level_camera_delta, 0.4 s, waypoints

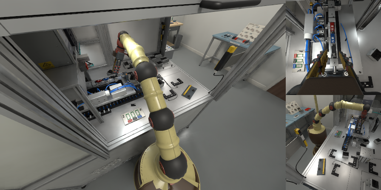R -249 496 715, -40 89 -20, -44 0 90, 44. Base. Camera 798, 0 76 65, 100 0 0

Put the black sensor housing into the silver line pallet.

R473537488500498500487 B500500500
